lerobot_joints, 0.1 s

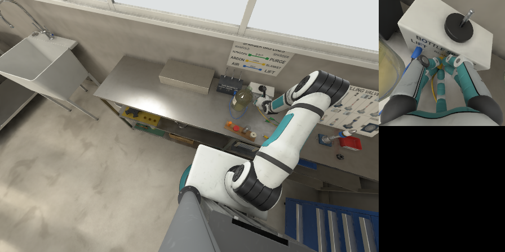R joints 16 61 97 -34 -30 138, 750 -122 71, 76 7 -64, -25 -88 -40, 16, tips 0 -14 147, 14 -5 146, 8 12 146, -13 14 149, -20 -3 149. Torso joints 806. Base. Camera -4 206 909, 38 13 -91, 33 -94 0
{"j1.pos": 15.8, "j2.pos": 60.8, "j3.pos": 96.6, "j4.pos": -34.1, "j5.pos": -29.8, "j6.pos": 137.5, "grip.pos": 10, "thumb_x.pos": 0.0, "thumb_y.pos": -14.4, "thumb_z.pos": 146.8, "index_x.pos": 13.7, "index_y.pos": -4.7, "index_z.pos": 146.4, "middle_x.pos": 8.5, "middle_y.pos": 11.8, "middle_z.pos": 146.4, "ring_x.pos": -13.5, "ring_y.pos": 14.4, "ring_z.pos": 148.7, "little_x.pos": -19.8, "little_y.pos": -2.6, "little_z.pos": 148.7, "t1.pos": 805.9, "forward.pos": 0.0, "left.pos": 0.0, "turn_left.pos": 0.0}

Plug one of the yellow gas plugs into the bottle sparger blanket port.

{"j1.pos": 15.5, "j2.pos": 61.4, "j3.pos": 95.3, "j4.pos": -33.2, "j5.pos": -30.3, "j6.pos": 137.1, "grip.pos": 1, "thumb_x.pos": 0.0, "thumb_y.pos": -13.9, "thumb_z.pos": 146.8, "index_x.pos": 14.1, "index_y.pos": -4.0, "index_z.pos": 146.4, "middle_x.pos": 8.1, "middle_y.pos": 11.7, "middle_z.pos": 146.7, "ring_x.pos": -7.5, "ring_y.pos": -1.6, "ring_z.pos": 140.7, "little_x.pos": -0.8, "little_y.pos": 3.4, "little_z.pos": 138.7, "t1.pos": 805.9, "forward.pos": 0.1, "left.pos": 0.0, "turn_left.pos": 0.0}
